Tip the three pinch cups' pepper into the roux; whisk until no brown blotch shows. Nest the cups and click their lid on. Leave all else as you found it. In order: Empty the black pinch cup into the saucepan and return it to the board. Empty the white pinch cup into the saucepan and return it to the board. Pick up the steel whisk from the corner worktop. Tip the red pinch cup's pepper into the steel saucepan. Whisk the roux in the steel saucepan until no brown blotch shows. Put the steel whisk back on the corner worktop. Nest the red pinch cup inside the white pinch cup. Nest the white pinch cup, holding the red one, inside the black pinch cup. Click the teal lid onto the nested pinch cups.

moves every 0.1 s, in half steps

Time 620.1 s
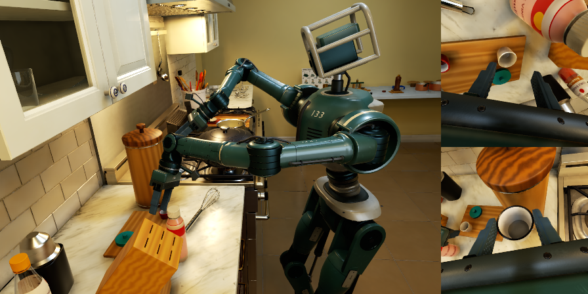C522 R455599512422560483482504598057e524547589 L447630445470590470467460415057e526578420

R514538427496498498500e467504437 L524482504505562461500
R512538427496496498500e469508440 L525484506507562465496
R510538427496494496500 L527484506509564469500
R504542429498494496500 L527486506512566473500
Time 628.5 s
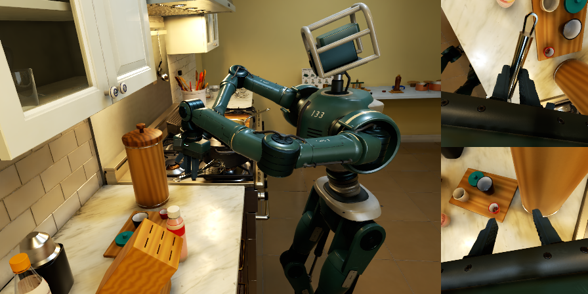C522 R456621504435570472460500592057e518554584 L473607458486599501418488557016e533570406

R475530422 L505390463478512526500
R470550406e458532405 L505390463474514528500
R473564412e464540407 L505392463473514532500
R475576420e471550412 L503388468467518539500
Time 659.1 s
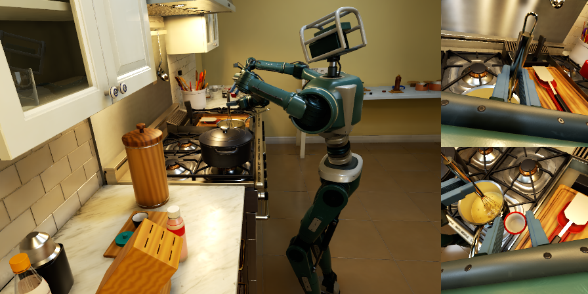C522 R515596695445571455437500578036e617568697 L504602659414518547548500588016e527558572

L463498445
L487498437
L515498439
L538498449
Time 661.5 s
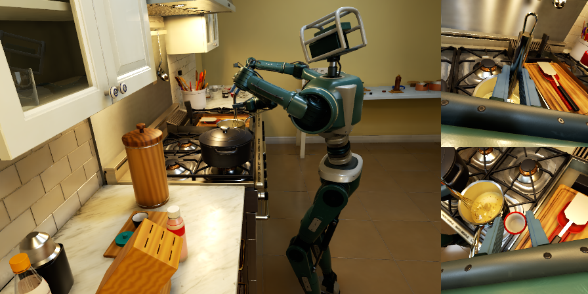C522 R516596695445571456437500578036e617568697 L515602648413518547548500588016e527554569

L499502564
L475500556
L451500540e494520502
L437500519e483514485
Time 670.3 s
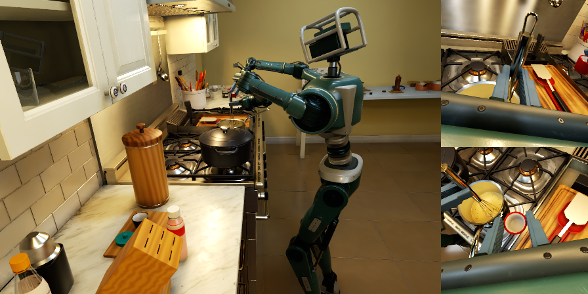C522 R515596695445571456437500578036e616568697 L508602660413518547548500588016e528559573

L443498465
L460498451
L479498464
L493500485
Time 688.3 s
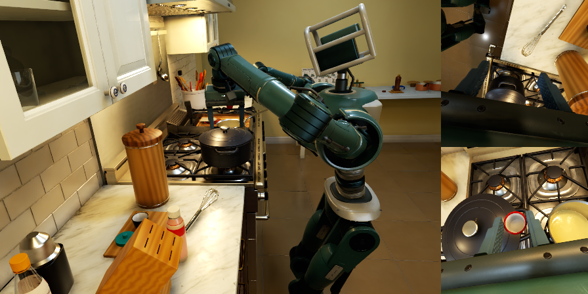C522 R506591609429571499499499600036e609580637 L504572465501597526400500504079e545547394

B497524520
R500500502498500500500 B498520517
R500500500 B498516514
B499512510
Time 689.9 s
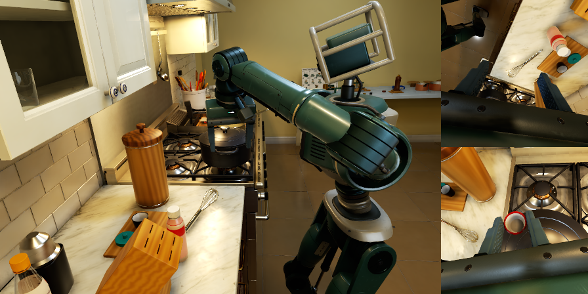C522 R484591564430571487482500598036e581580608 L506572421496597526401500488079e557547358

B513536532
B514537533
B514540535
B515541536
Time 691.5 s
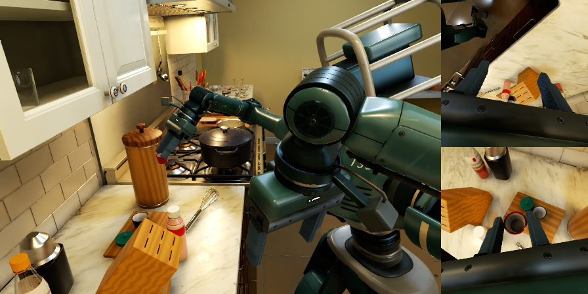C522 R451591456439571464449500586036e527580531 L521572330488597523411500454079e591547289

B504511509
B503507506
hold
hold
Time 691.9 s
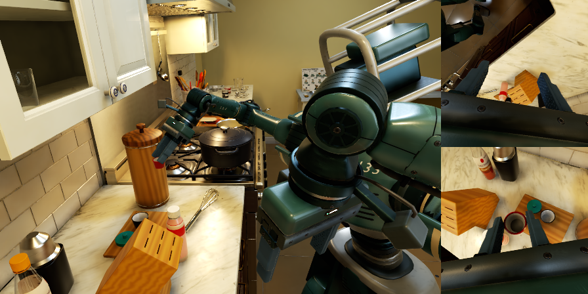C522 R450591450440571463448500585036e524580527 L523572325487597523412500452079e594547285

hold
hold
hold
hold
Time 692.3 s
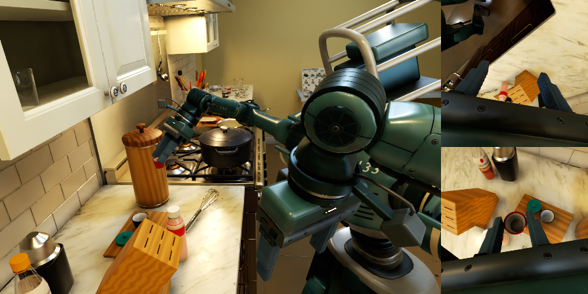C522 R451591450440571463448500585036e525580527 L523572326487597523412500452079e594547286

hold
R500504500
R498520500
R496540498
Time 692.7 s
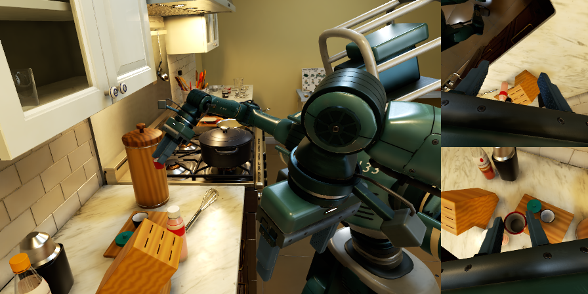C522 R450592450440571463448500585036e525581527 L523572326487597523412500452079e594547286

R496566500500502500500
R496586498
R496596498
R496598498
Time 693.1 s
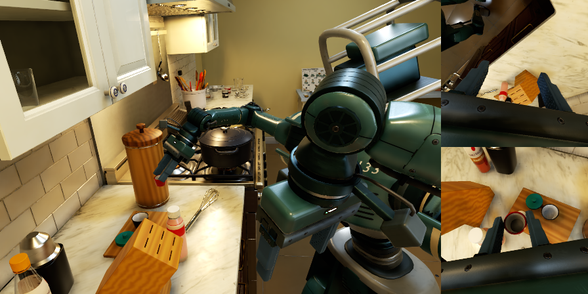C522 R449608450440571463448500586036e528583528 L523572326487597523412500452079e594547286

R498596500
R498596500
R498596500
R498594498
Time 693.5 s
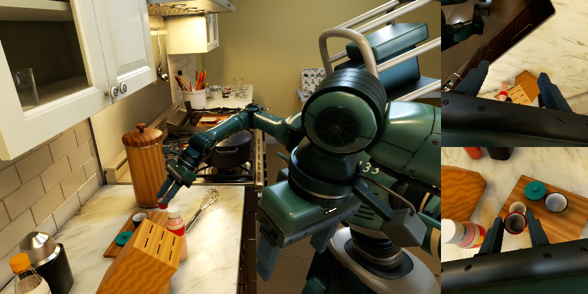C522 R449629450440571463448500586036e529584529 L523572326487597523412500452079e594547286

R498576500
R498556500
R500528500
R500510500
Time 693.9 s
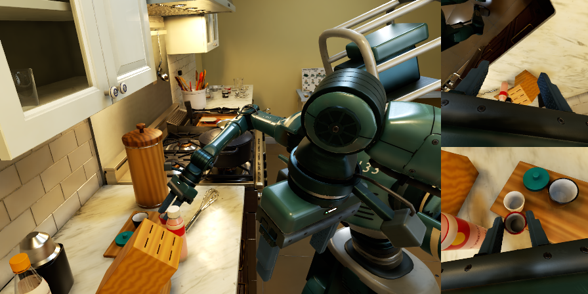C522 R449641450440571463448500586036e527584528 L523572326487597523412500452079e594547286

hold
hold
R485502491
R468504481
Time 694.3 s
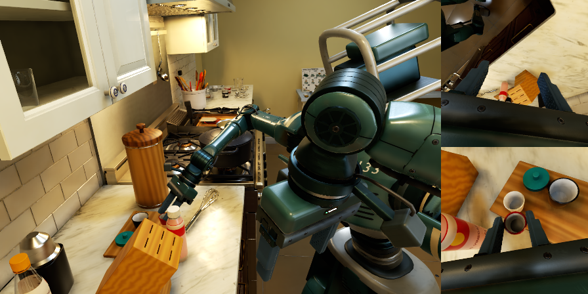C522 R448641449440571463448500586036e526584527 L523572326487597523412500452079e594547286

R449508468
R441514463500502500500e437492461
R449522468e443494463
R468532481e460498473
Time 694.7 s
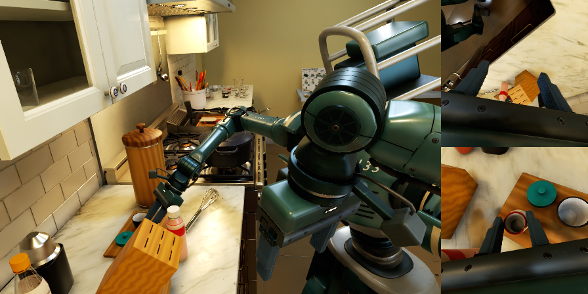C522 R437644442440571464449500586036e514583520 L523572326487597523412500452079e594546285

R485534493
R494530499
R500524500
R502516500
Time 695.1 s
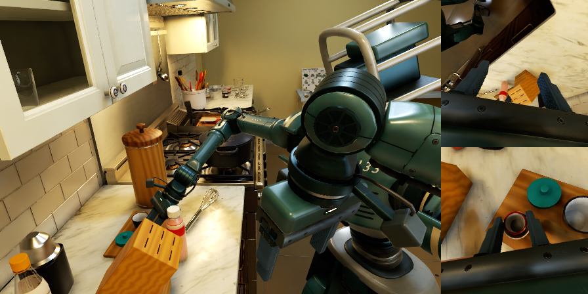C522 R435651442439571464449500586036e510584517 L523572326487597523412500452079e594547286

hold
hold
hold
R500498500500500500525
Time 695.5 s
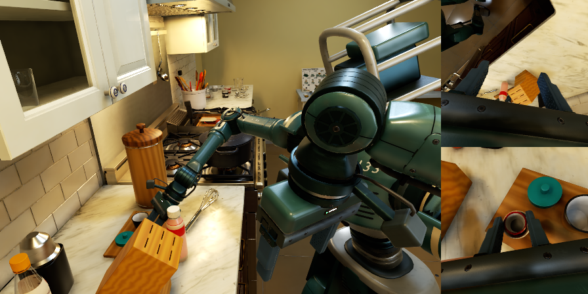C522 R435651441439570464449500586036e510584517 L523572326487597523412500452079e594546286

hold
hold
hold
hold
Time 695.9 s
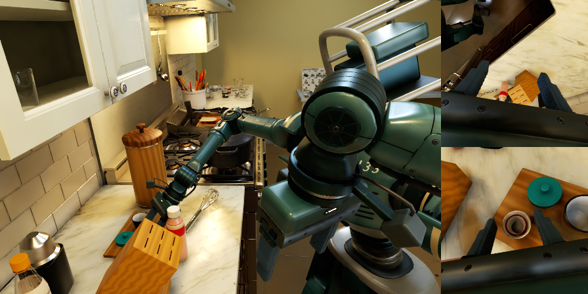C522 R435651442439570464449500586061e510584517 L523572326487597523412500452079e594547286

hold
R500502500
R500508500
R500514500
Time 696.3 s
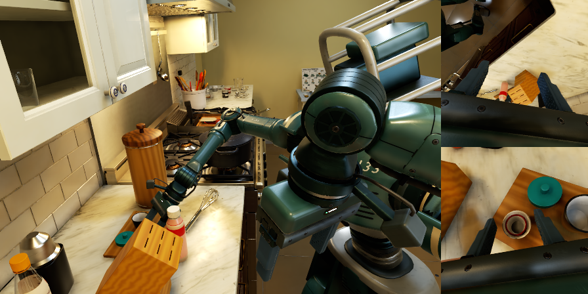C522 R435651442439570464449500586061e510584517 L523572326487597523412500452079e594547286

R500512500
hold
hold
R500500500500500500482
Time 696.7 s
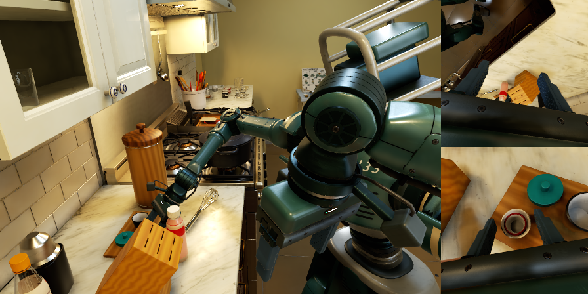C522 R435653442439570464449500586061e510584517 L523572326487597523412500452079e594547286

hold
hold
hold
hold
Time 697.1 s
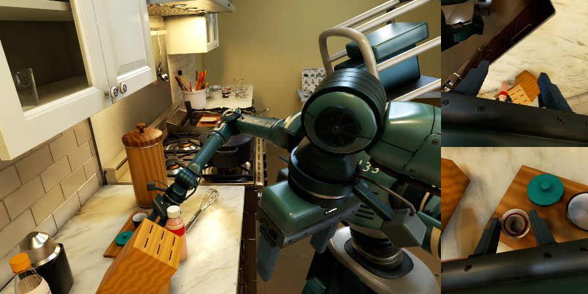C522 R435653442439570464449500586047e510584517 L523572326487597523412500452079e594547286

hold
R502470506500504500495
R503440514500514500500
R509426531500532500500
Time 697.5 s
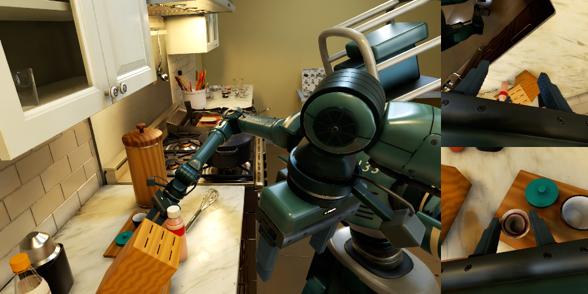C522 R436647443438570466453500588046e512583519 L523572326487597523412500452079e594547286

R514434543500544500500
R509458535500534500500
hold
hold
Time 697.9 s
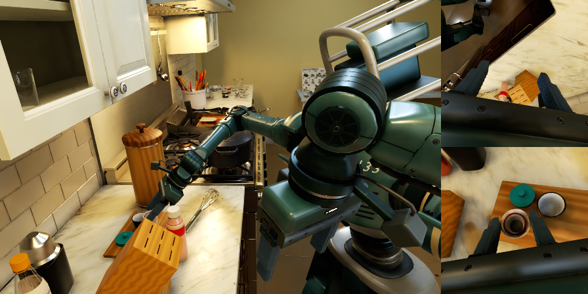C522 R438638449432571481473500596046e515583521 L523572326487597523412500452079e594547286

hold
R502500500
hold
R495500506
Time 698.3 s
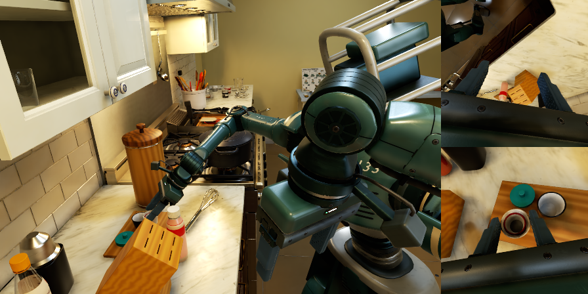C522 R438638449432571480473500596046e515583521 L523572326487597523412500452079e594547286

R483502517
R471502533
R458502546
R452504552
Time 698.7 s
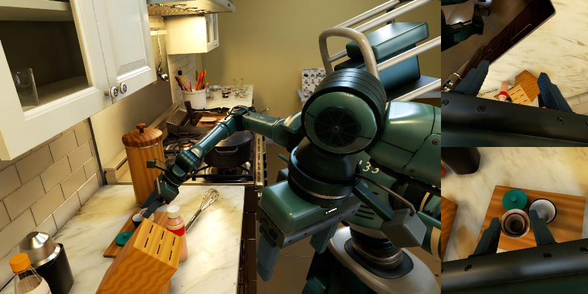C522 R432638455432571480472500596046e516583522 L523572326487597523412500452079e594547286

R452508552
R461516543
R478526526
R491534511
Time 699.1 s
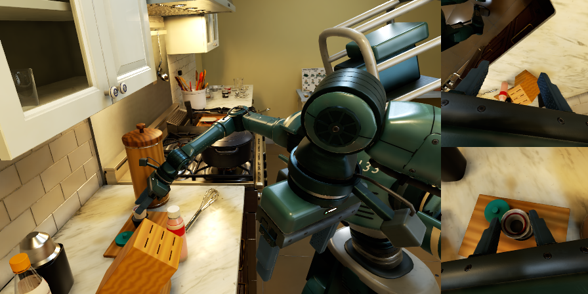C522 R424642464432571480472500596046e516583522 L523572326487597523412500452079e594547286

R496538504
R500532500
R500520500
R500510500
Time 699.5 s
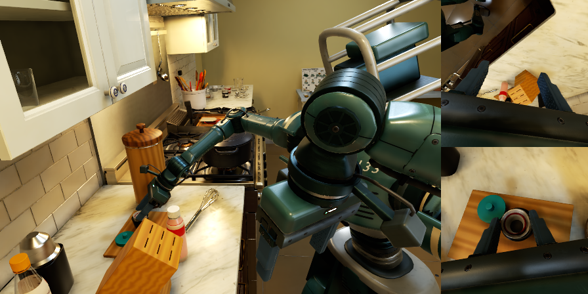C522 R424648464432571480472500596046e515584521 L523572326487597523412500452079e594547286

hold
hold
hold
R500500500500500500513
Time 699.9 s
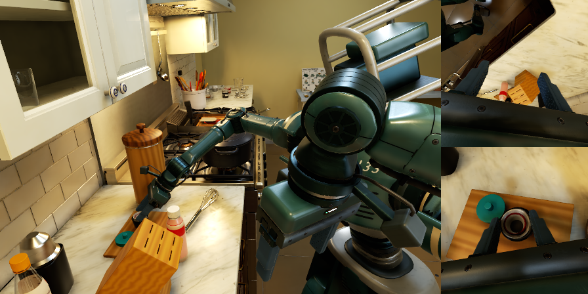C522 R424649464432571480473500596046e515584521 L523572326487597523412500452079e594547286

hold
hold
hold
R502494500
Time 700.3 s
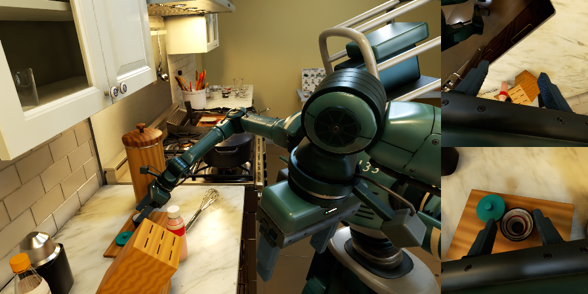C522 R424649464432571480473500596059e515584521 L523572326487597523412500452079e594547286

R506482501
R506472500501502494496
R503472492505504484500
R492480479507506469492
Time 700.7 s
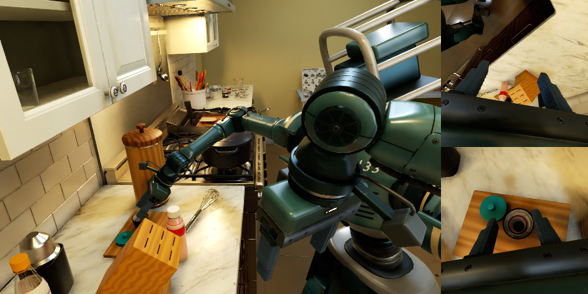C522 R425644464435574482474500597055e515583521 L523572326487597523412500452079e594547286

R481496465510508453500
R474504456511508445491
R474506450511508441500
R476504454511508443497
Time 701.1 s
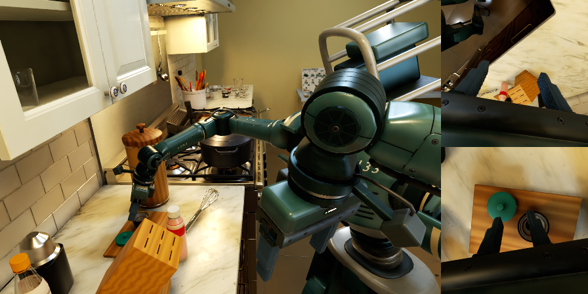C522 R420644456465593492480501598039e498581505 L523572326487597523412500452079e594546286

R480502457510508449500
R485502469509508459500
R488500479508506471500
R493500491505504484500
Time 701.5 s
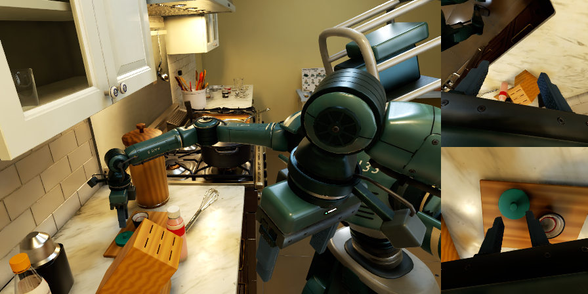C522 R416644449495600499484500599036e486581482 L523572326487597523412500452079e594546286

R498500496501502492500
hold
hold
hold
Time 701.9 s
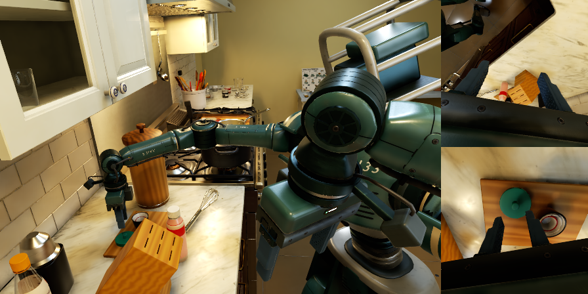C522 R416644448499600500485500599036e485581479 L523572326487597523412500452079e594546286

R498528502
R496554504
R494566502
R494554500
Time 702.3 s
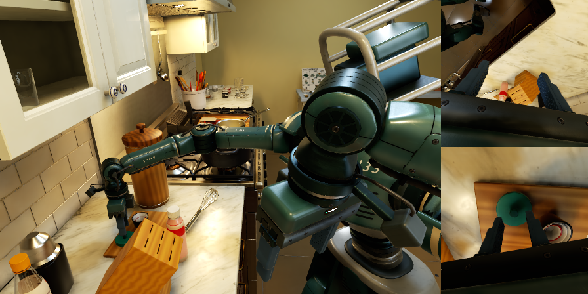C522 R416653449499600500485500599036e485585477 L523572326487597523412500452079e594547286

R498538500
R500520500
hold
hold
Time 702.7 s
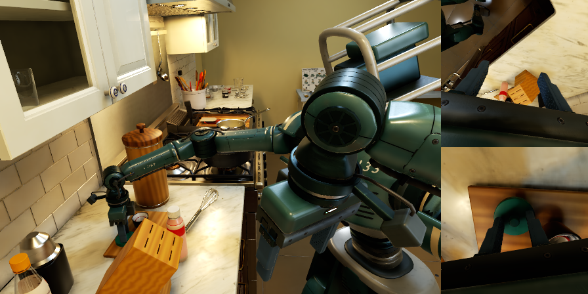C522 R415658448498600500485500599036e485588476 L523572326487597523412500452079e594547286

R500500500500500500472
hold
hold
hold
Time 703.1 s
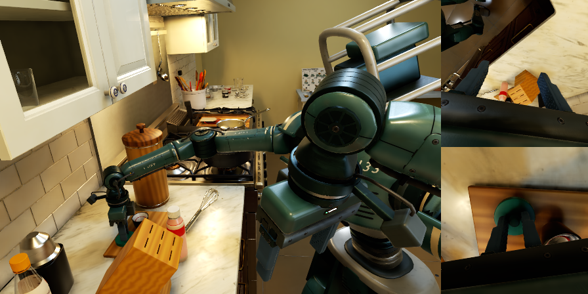C522 R415658448498600500485500599018e485588476 L523572326487597523412500452079e594547286

hold
hold
hold
hold
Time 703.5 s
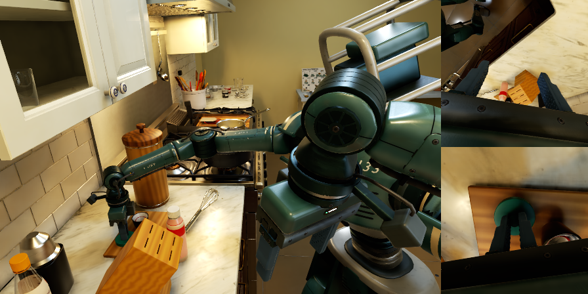C522 R415658448498600500485500599014e485588476 L523572326487597523412500452079e594547286

R500488500
R500474500
R500454500
R502440500
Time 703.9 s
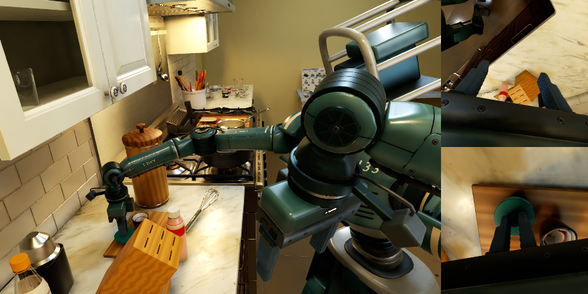C522 R415653448498600499485500599014e485586477 L523572326487597523412500452079e594547286

R508426501
R516420499e510452525
R532438495e513462537
R546466492
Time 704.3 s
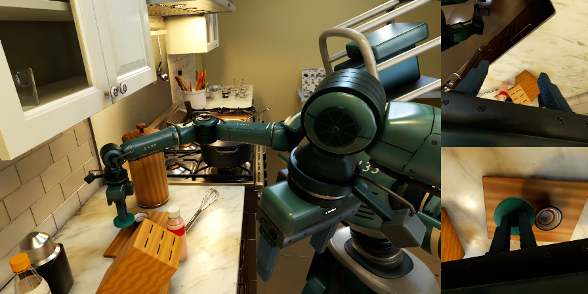C522 R419638448498600500485500599014e486578482 L523572326487597523412500452079e594547286

R538504495
R522526496
R508526499
hold
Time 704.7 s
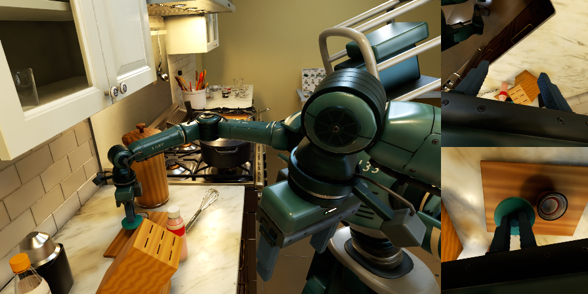C522 R424641447499600500485500599014e488578487 L523572326487597523412500452079e594546286

hold
hold
R504500528499500512500
R509500555498500524500
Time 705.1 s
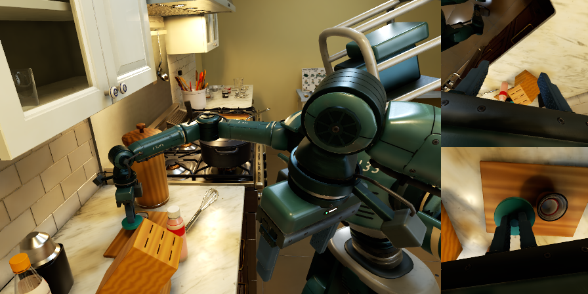C522 R424641449496600500485500599014e489578490 L523572326487597523412500452079e594546286

R514500573496502528500
R514500567494500527500
R510508553496500522500
R507514540497500516500
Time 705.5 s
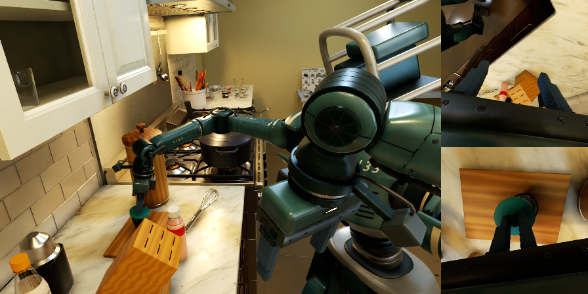C522 R427641462477597496486500599014e501579508 L523572326487597523412500452079e594546285

R502520522499500508500
R499520508
R496518500
R498512500
